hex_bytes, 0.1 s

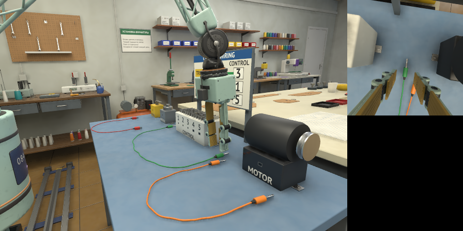R 152 270 663, 8 100 4, 45 0 -89, 51. Camera 334, -1 24 97, 100 4 0

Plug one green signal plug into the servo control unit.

7F180387D800800800CC2
